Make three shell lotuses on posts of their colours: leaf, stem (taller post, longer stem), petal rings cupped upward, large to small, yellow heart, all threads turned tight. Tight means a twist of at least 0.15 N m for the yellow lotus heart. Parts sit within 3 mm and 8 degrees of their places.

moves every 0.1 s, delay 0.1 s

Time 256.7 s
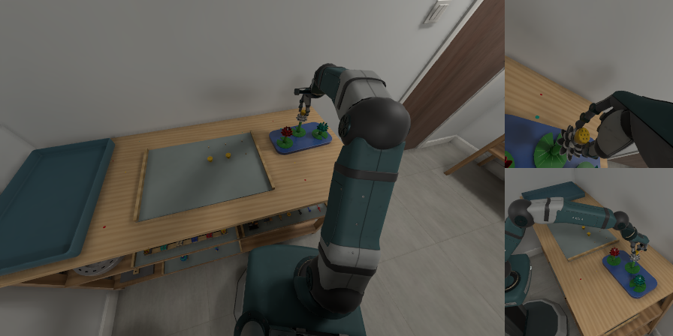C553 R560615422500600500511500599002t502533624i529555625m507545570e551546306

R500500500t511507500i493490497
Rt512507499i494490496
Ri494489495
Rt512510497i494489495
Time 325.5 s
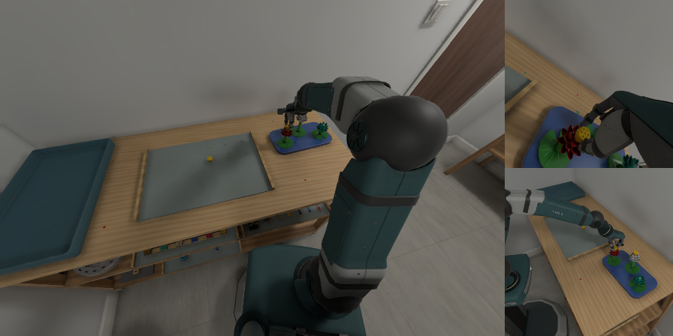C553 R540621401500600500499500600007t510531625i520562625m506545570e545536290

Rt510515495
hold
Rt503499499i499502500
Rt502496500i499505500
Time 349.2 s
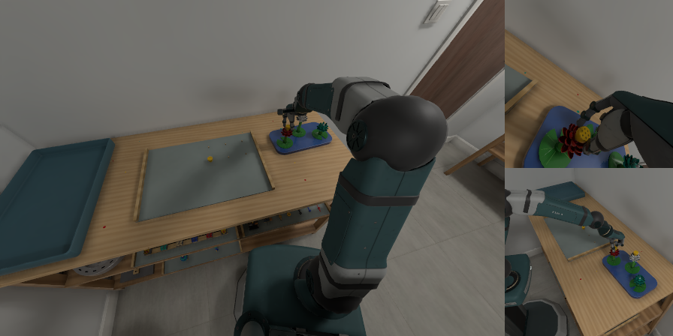C553 R540621401500600500500500600000t501537625i529558625m507544571e545536290

Rt512507499i494490497
Rt512507499
Rt513508498i494491496
Rt513509498i494490496
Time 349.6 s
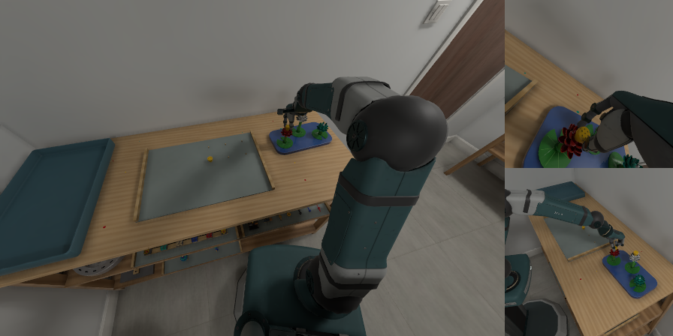C553 R540621401500600500500500600000t503536625i527559626m507544571e544536290

Rt514510497i494490495
Rt514511496i494489495
Rt514513496i495488495
Ri496487496
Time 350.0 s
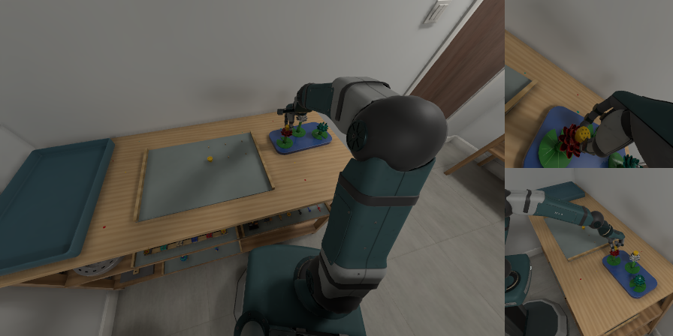C553 R540621401500600500499500600005t507533625i521562625m507544571e544536290

hold
Rt507497500i498503500
Rt506495500i499505500
Rt504495500i501505500
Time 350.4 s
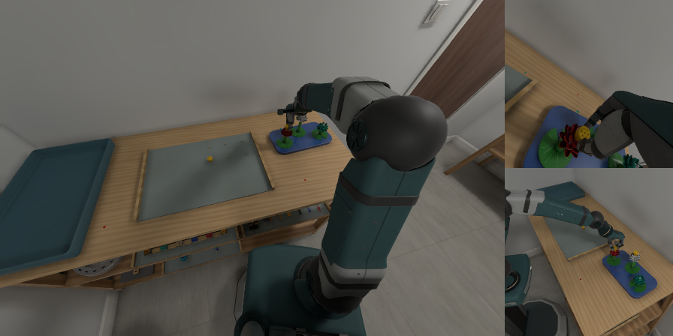C553 R540621401500600500499500600009t512530625i515564626m507544571e544536290

Rt496498500i506502500
Rt488502500i511498500
Rt485507500i513494500
Rt489509500i510492500
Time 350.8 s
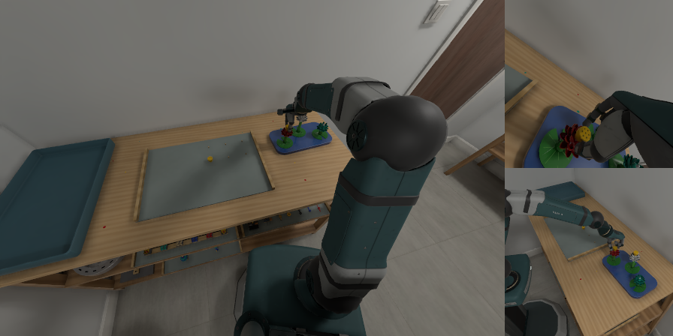C553 R540621401500600500499500600014t510527625i521567626m507544571e545536290

Rt498510500i502491499
Rt507512499i495488497
Rt512514498i493487495
Rt512508500i494490497
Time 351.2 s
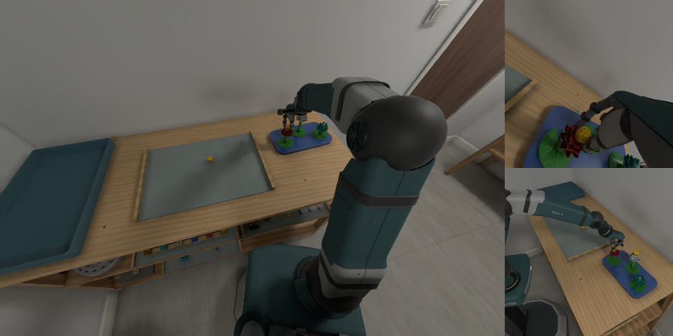C553 R540621401500600500500500600000t502537625i529558625m507544571e545536290

Rt512507499
Rt512508498i494490496
Rt513509497i494490495
Ri494489495
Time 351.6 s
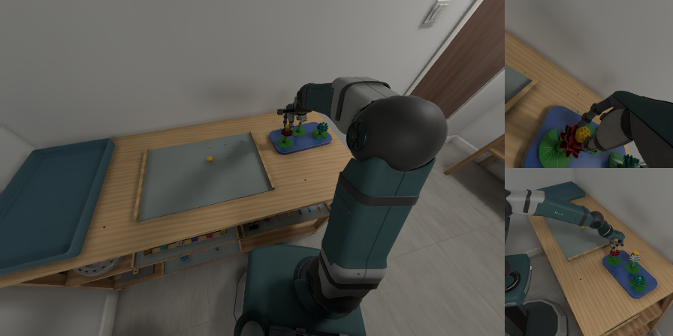C553 R540621401500600500499500600002t504535625i526560626m507544571e544536290

Rt513511496i494489495
Rt513513496i495488496
Rt513514496i495487496
hold
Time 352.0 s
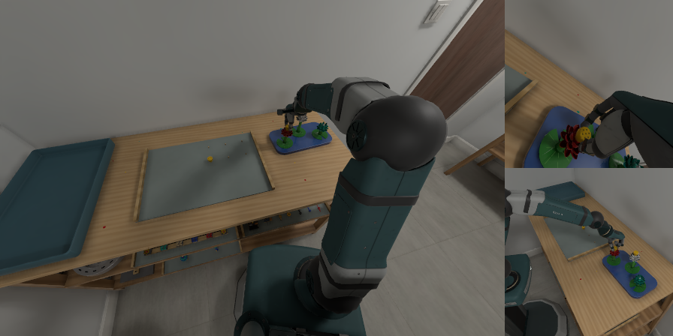C553 R540622401500600500499500600007t509531625i519562626m507544571e544536290

Rt506499500i497502500
Rt505497500i499505500
Rt503496499i499505499
Rt497498499i503503499
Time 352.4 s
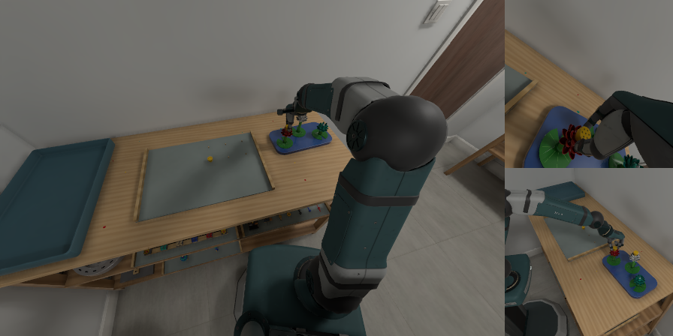C553 R540621401500600500499500600012t515528625i515566626m507544571e545536290

Rt490501500i509500500
Rt486505500i514496500
Rt487508500i513493500
Rt494509500i506492500
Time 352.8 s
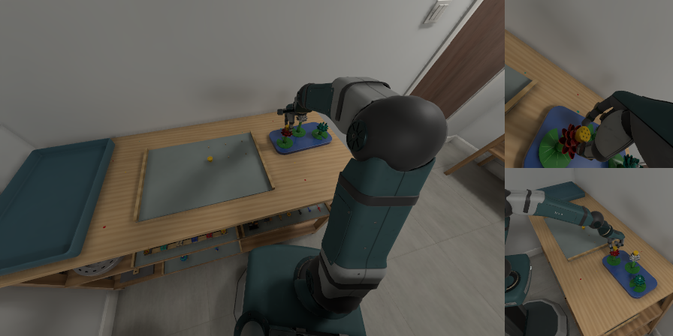C553 R540621401500600500500500600010t504529625i527565625m507544571e545536290

Rt504511499i498489498
Rt511514498i493486496
Rt513509500i493489497
Rt512507500
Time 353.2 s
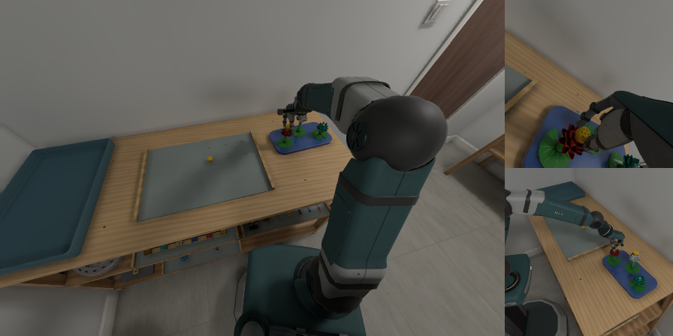C553 R540621401500600500500500600000t502537625i529558625m507544571e545536290

Rt513508499i494490496
Rt513509498i494490496
Rt514510497i494490495
Rt515510496i494490495
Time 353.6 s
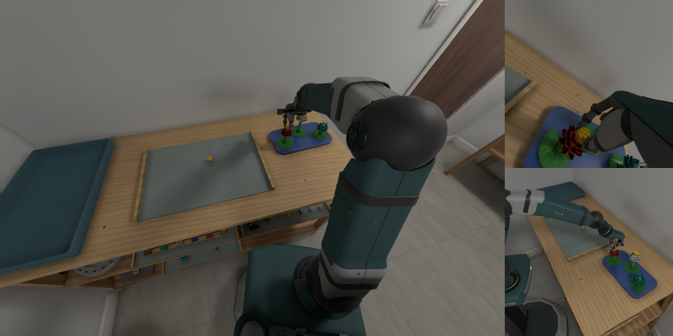C553 R540621402500600500499500600000t505536625i525559626m507544571e544536290

Rt513510496i494490495
Rt514511496
Ri497488496
Rt508497501i496502500
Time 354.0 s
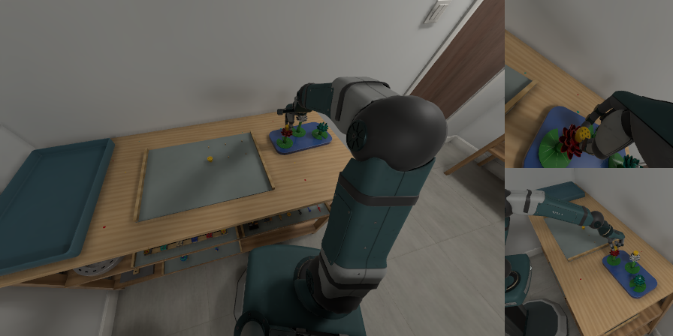C553 R540621401500600500499500600004t508534624i518562625m507544571e545536290

Rt508495501i497504500
Rt508493501i498505500
Rt502496500i501504500
Rt493499500i507501500
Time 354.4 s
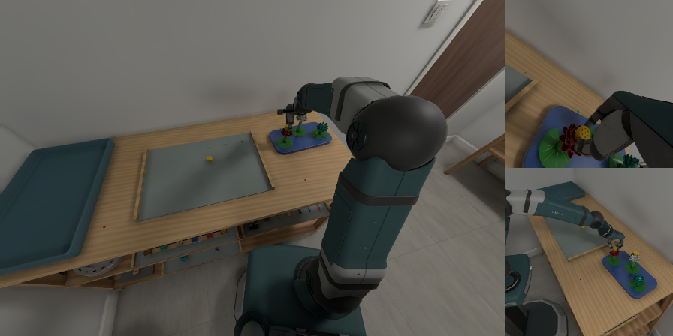C553 R540621401500600500499500600013t516527625i515567625m507544571e545536290

Rt486504500i512497500
Rt485508500i513493500
Rt491509500i509492500
Rt501510500i501491499
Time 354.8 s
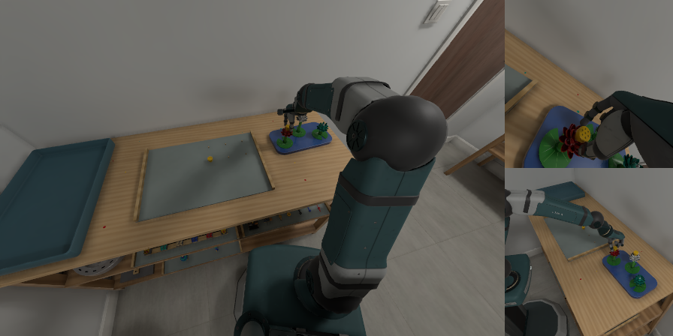C553 R540621401500600500500500600008t500531625i529563626m507544571e545536290

Rt509513499i495488497
Rt512514498i493486496
Rt512508499i494490496
Ri493490496
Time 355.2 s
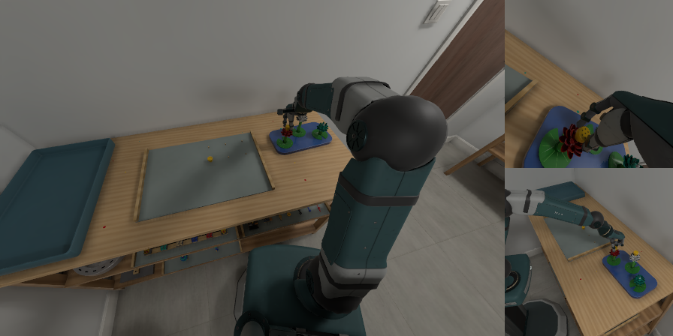C553 R540621401500600500500500600000t502537625i529558626m507544571e545536290

Rt512508498
Rt513510498i493490496
Rt514511497i493489495
Rt515512496
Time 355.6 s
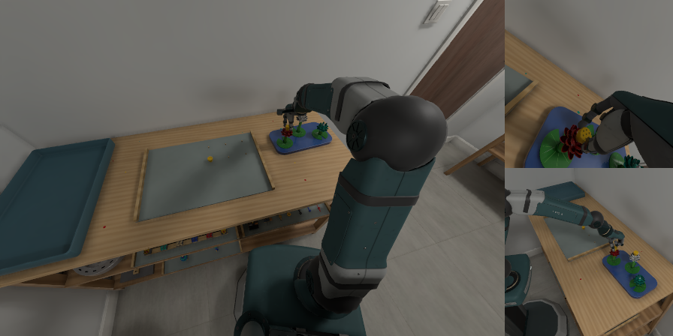C553 R539621401500600500499500600003t503534625i525560626m507544571e544536290

Rt516513496i494488495
Rt515514496
hold
Rt509498500i497503500
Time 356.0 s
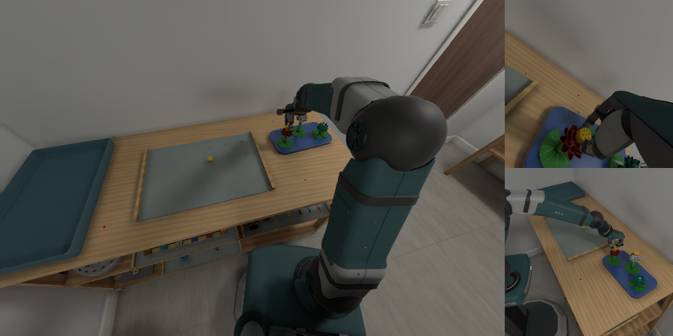C553 R540621401500600500499500600007t508531625i517562625m507544571e545536290

Rt507496500i497506500
Rt505496500i499505500
Rt497498500i504503500
Rt490502500i511499500
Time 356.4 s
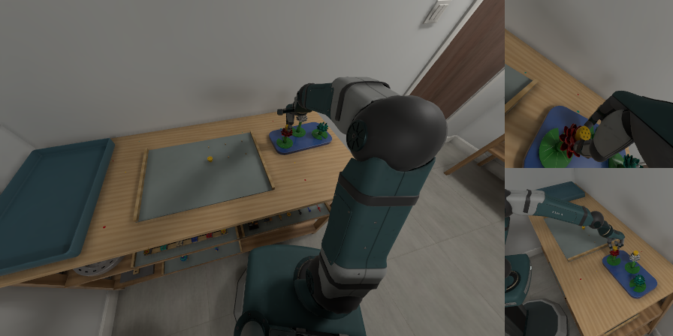C553 R540621401500600500499500600014t515527625i515567625m507544571e545536290

Rt485506500i514494500
Rt488508500i512493500
Rt496509499i504491499
Rt506512499i497489498
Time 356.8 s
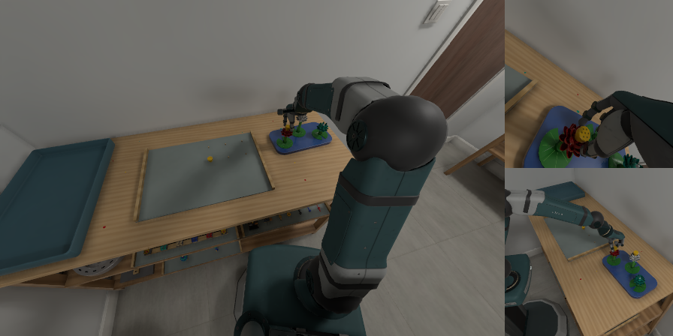C553 R540621401500600500500500600006t500532625i531562626m507544571e545536290

Rt511514498i492486496
Rt512508500i493490497
hold
Rt511506499i495491496
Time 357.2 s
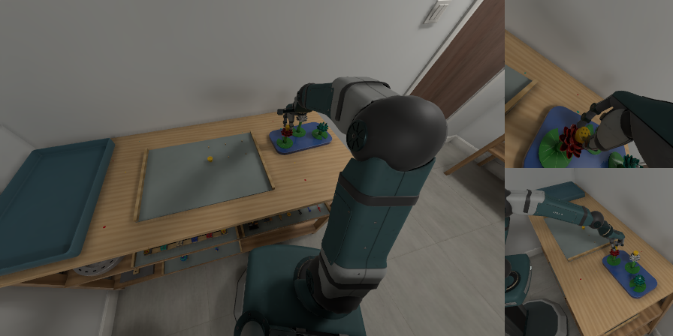C553 R540621401500600500499500600000t504539625i528558625m507544571e545536290

Rt512507498i495490496
Rt513508497i494490495
Rt514509497i493490495
Rt515510496i493489495
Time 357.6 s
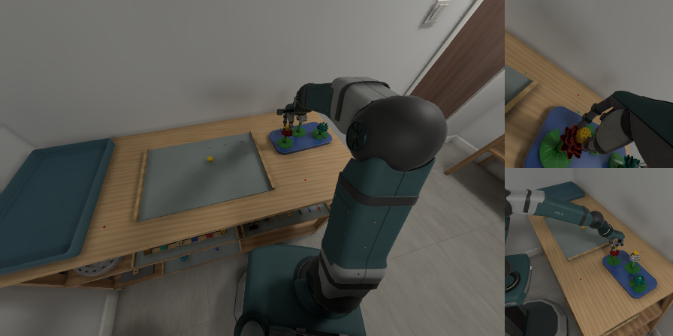C553 R540621401500600500499500600001t504535624i524560625m507544571e544536290

hold
Rt515514496i496488496
Rt512514497
Rt511507499i497495498
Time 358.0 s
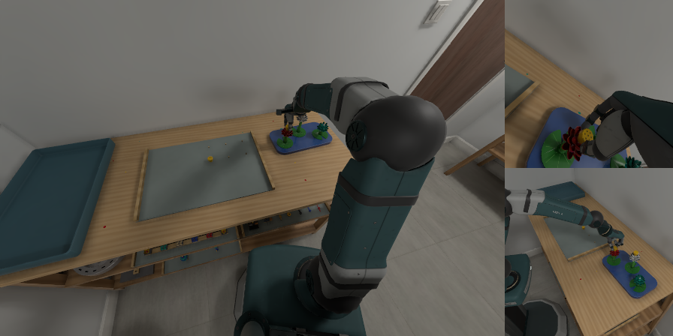C553 R539621401500600500499500600007t505531624i519562625m507544571e544536290

Rt511498500i497503499
Rt511495501i497506500
hold
Rt501498500i500503500
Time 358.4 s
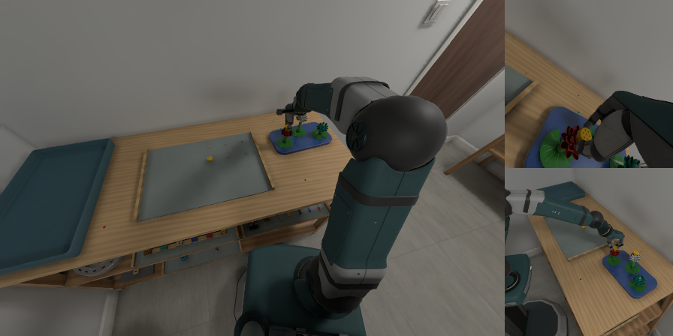C553 R540621401500600500499500600013t515527625i515566625m507544571e544536290

hold
Rt499500500i501501500
Rt501500500i499500500
Rt500499500i499500500m500500502
Rm499500502
Rt499496500i500503500m499500502
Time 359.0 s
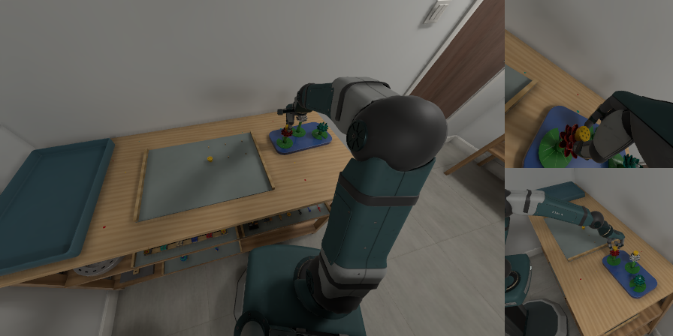C553 R540621401500600500500500600015t515526625i515568625m507544572e545536290

Rt500491500i501509500m500500502
Ri500509500
Ri500506500
hold
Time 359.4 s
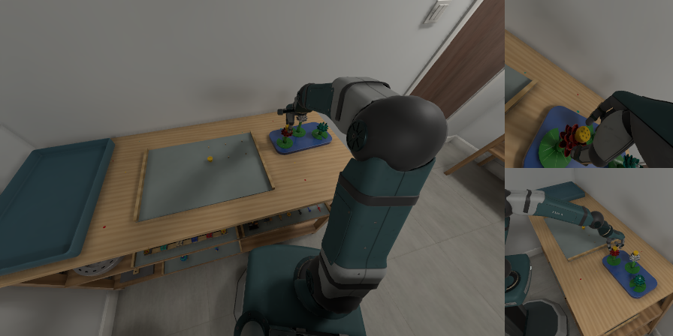C553 R540621401500600500500500600027t515518625i515577625m506544574e545536290

hold
R500499500t500499500
R500493500
R499485499
R495476498500499500500
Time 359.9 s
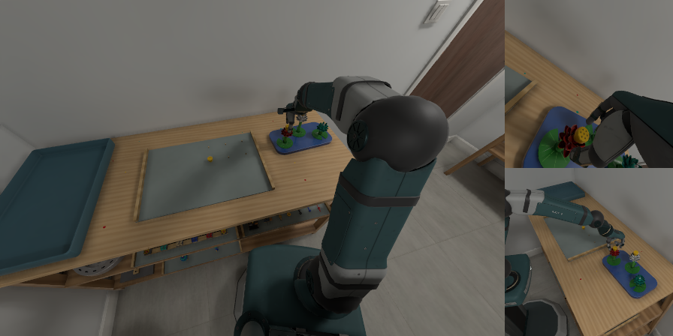C553 R540619401500600500500500600029t515516625i515578625m507544574e545536289

R489470496500498500500
R475472493500495500500
R460479488500492500500
R449494485500489500500
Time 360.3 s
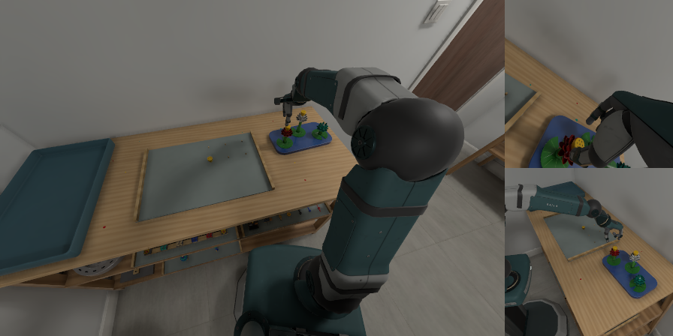C553 R533609399500600500495500600030t515516625i515578625m507544574e543534286

R442507483500488500500
R439517483500488500500
R438520482500488500500
R439521481500488500500
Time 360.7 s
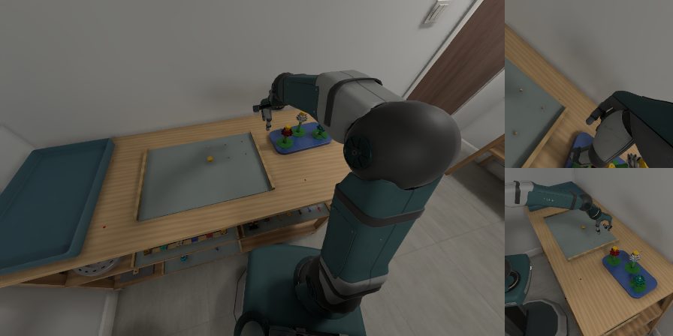C553 R511612393500600500478500598030t515516625i515578625m507544574e539533283

R438521481500488501500
R438521482500488501500
R438521482500488500500
R438521481500488500500
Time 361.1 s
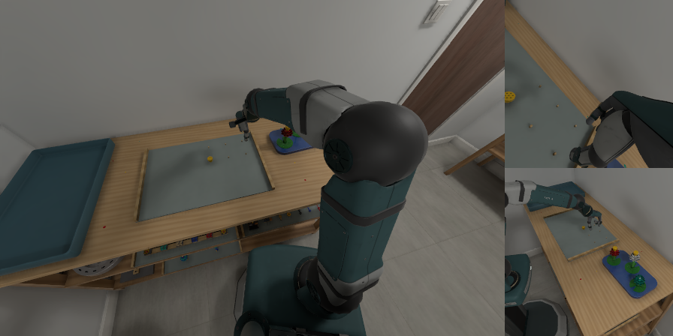C553 R484621385500600500459500591030t515516625i515578625m507544574e532535285

R438521481500488501500
R442521482500489501500
R449520484500491501500
R459519487500493501500
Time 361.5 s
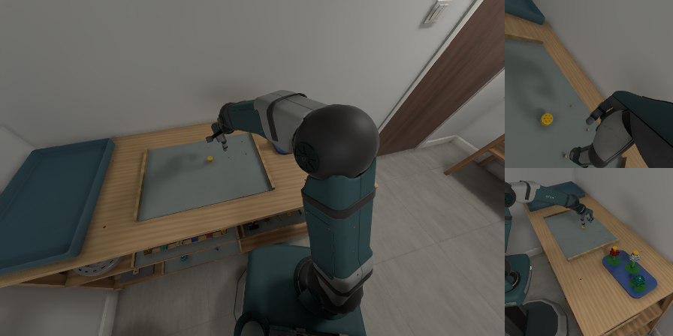C553 R464629379500600500447500585030t515516625i515578625m507544574e525538288

R467518490500494500500
R477516492500496500500
R486513494
R493508497500499501500
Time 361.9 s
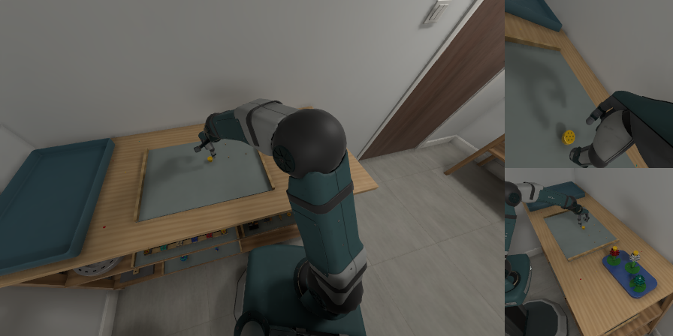C553 R452636375500600500441500580030t515516625i515578625m507544574e519541291

R497505499
hold
R500501499
hold
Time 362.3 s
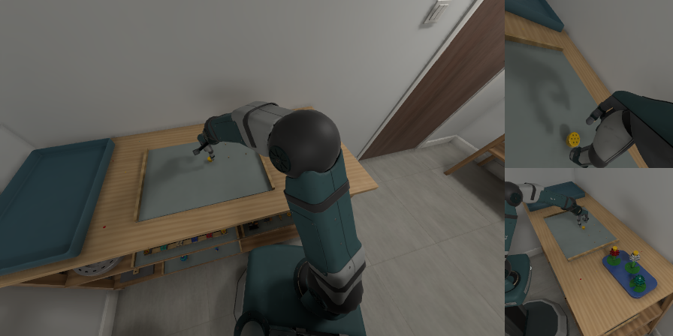C553 R451638375500600500440500580030t515516625i515578625m507544574e517542292

hold
R500507500t500504500i500497500
R500513501t500506500i500495500
R500516501
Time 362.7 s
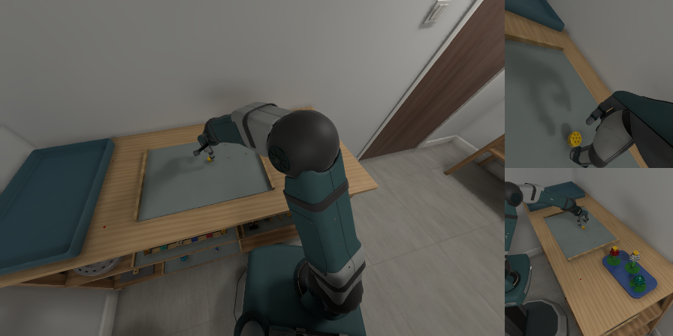C553 R450640375500600500440500580025t515519625i515575625m507544574e516543293

R500514500t500505500i500496500
R501511499t500505500i500496500
R500507500t500505500i500496500
Rt500505500i500496500
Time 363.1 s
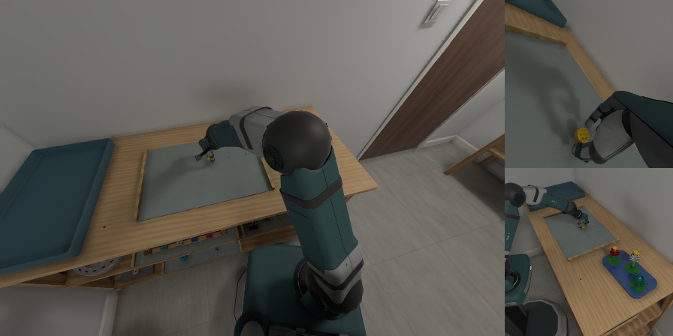C553 R451645375500600500440500580018t515524625i515571625m507544574e515544294

Rt500505500i500496500
Rt500505500i500496500
Rt500505500i500495500
Rt500500499i500495500
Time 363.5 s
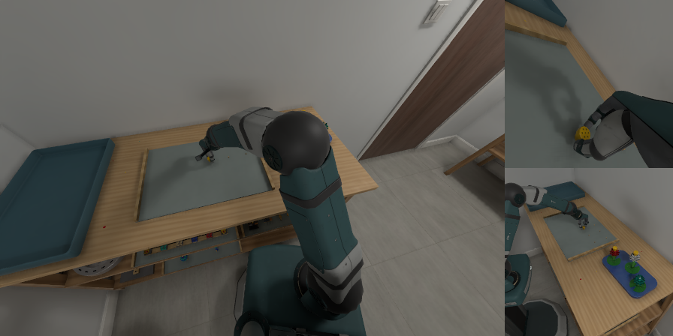C553 R450645375500600500440500580011t516529625i515566625m507544574e515545295

Rt500502499i500499500
R500498500t500508498i501495499m500500499
R500495500t500513497i501491497m500500497
R500490500t501515496i502487496
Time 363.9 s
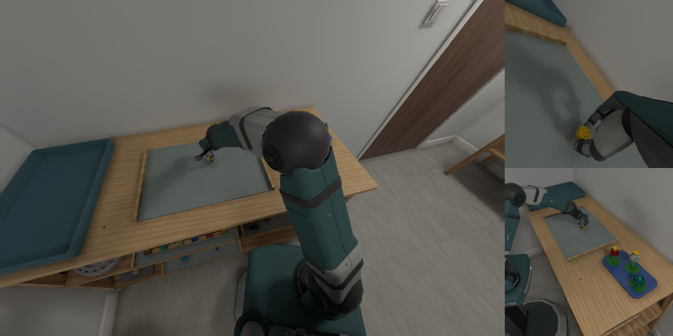C553 R450645375500600500440500580009t515530624i516565626m507544573e515544295

R500486500m500500497
R501484500t502514496m500500497
R501486500m500500497
R500491500m500500497
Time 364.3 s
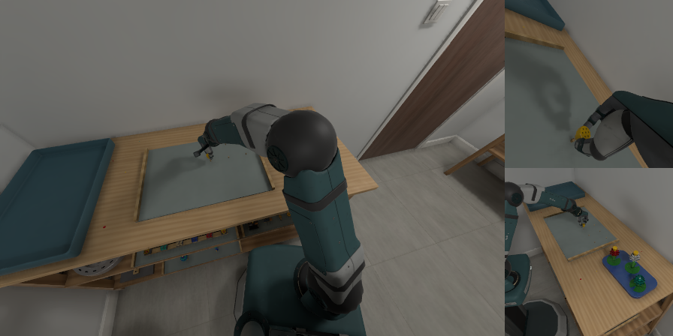C553 R450639375500600500440500580008t515531624i516564625m507544569e516543293

hold
Rm500500497
hold
R501499500500500500500m500500497
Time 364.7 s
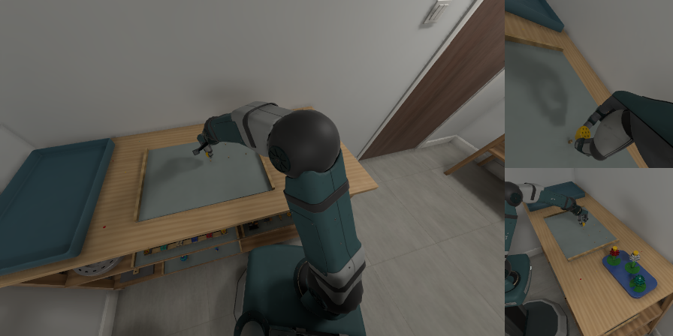C553 R450638375500600500440500580008t515531624i516564625m507544566e517542292

R502492501
R504484501500501500500
R511476503500502500500m500501498
R521472506500504500500
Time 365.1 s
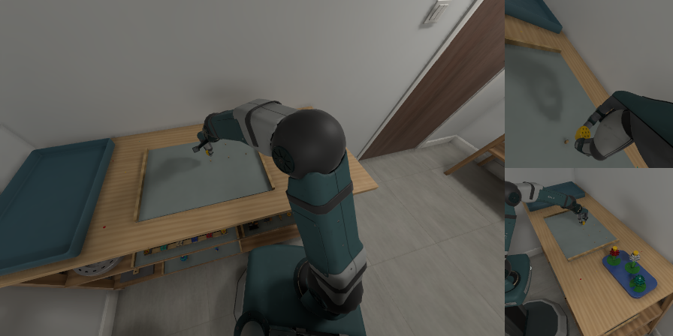C553 R452632375500600500441500581008t515531624i516564625m507544563e519541290

R534472511500506500500
R545476514500509500500
R555481517500511500500
R561485519500512499500
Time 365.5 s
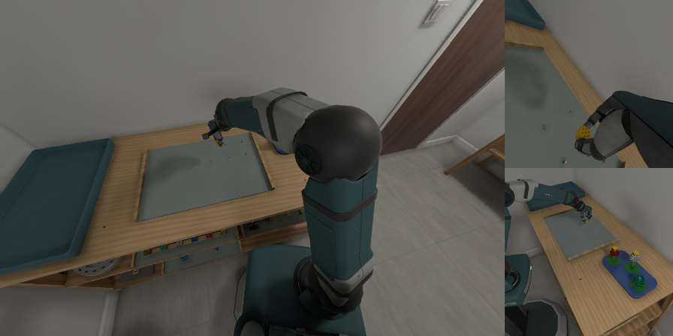C553 R469622380499600500451499587008t515531624i516564625m507545562e527536286

R563487520500512499500
R564489520500513499500
R565489520500513500500
R565489520500513499500
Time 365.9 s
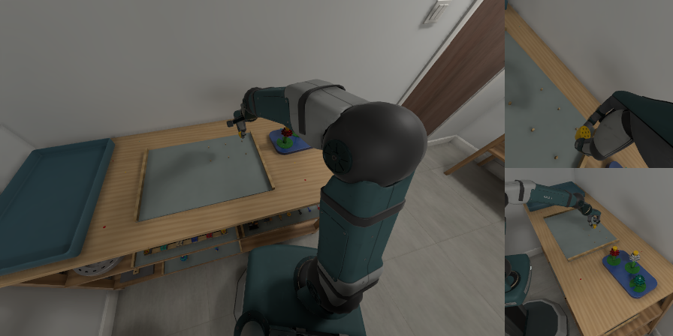C553 R491618387499600500465500594008t515531624i516564625m507545562e533535284

R565488520500513499500
R566488520500513499500
R566489521500513499500
R566489520500513499500t503514496
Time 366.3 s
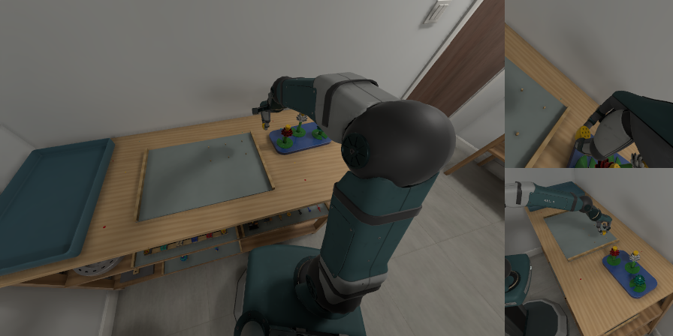C553 R519612396500600500485500599008t515531624i516564625m507545562e540534284

R566489520500513500500
R566488520500513500500
R566489520500512499500
R567489520500512499500
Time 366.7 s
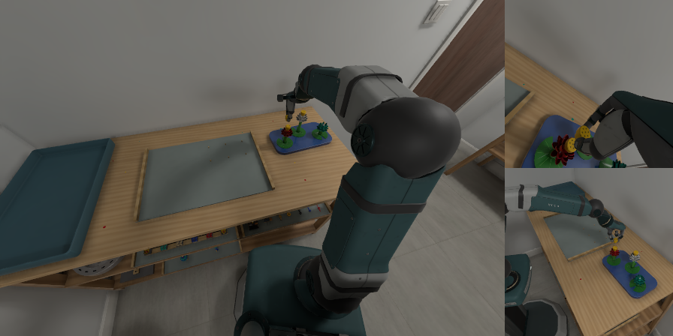C553 R541608403499600500501500600008t516531624i516564625m507545562e544535287

R566489519500511499500
R566491519501511499500
R565498519501511499500
R563506518500510500500
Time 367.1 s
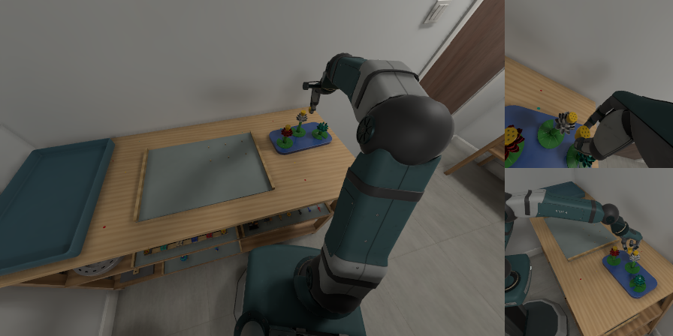C553 R567604410500600500517500599008t516531624i516564625m507545562e551538294

R551521515500508500500
R537533510501505499500
R522536505501503499500
R512532502
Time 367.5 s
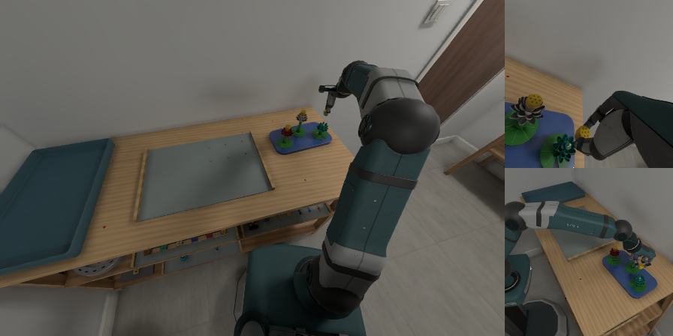C553 R586615416500600500527500596008t516531624i516564625m507545562e558545303

R505525501
R503517500
R501510500
R501506500
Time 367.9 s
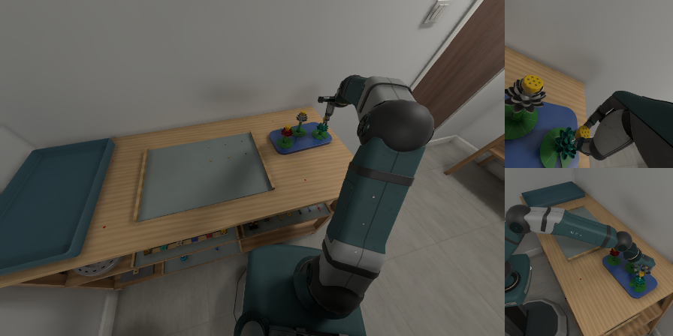C553 R588622416500600500528500596008t516531624i516564625m507545562e559547305

R500503500
hold
hold
hold
hold
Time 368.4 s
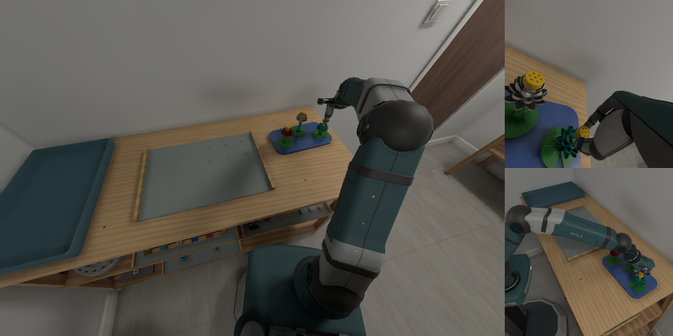C553 R588624416500600500528500596008t516531624i516564625m507545562e559547306

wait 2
R500503500
R500505500
R500506500
R500504500
R500503500
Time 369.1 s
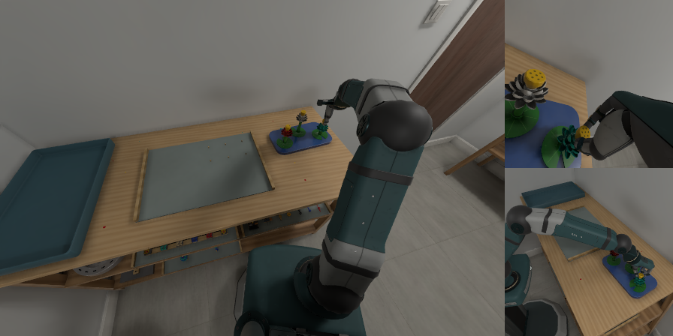C553 R588625416500600500528500596008t516531624i516564625m507545562e560547306

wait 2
Rt501507498i501493498m500500501
Rt500496500i500504500m500500502
Rt499495500i502505500m500500503
Rt493497500i506503500
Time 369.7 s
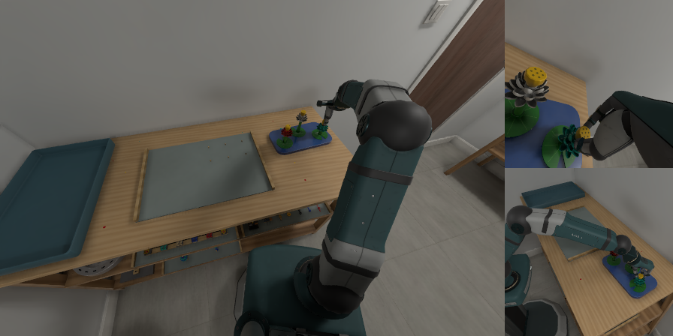C553 R588626416500600500528500596010t516530625i516565625m507545563e560547306

Rt488502500i511498500m500500502
Rt486506500i513494500m500499502
Rt491508500i509493500
Rt499509500i501492499m500500502
